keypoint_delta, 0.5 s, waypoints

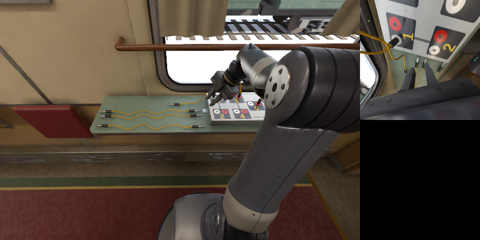R 133 433 481, -42 90 9, 45 29 -85, 26. Base. Head 0 50. Camera 521, 0 76 65, 100 0 0

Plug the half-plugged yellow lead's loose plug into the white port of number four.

R485540545442454496405438483
